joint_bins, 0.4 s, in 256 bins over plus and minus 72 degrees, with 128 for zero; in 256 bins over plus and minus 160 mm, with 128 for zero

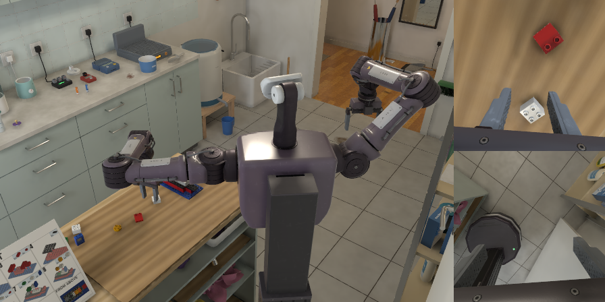R joints -9 137 13 107 -73 44 123, 422 -379 335, 0 0 -100, 0 -100 0, 110. L joints 94 95 -105 105 -79 -3 75, 346 490 82, 0 0 -100, 43 90 0, 46. Torso joints 787. Base. Camera -1078 221 1270, 82 -3 -56, -5 -100 -2

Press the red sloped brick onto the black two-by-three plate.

128 128 128 128 128 127 128 255 135 140 120 127 129 126 162 106 130 128 128 128
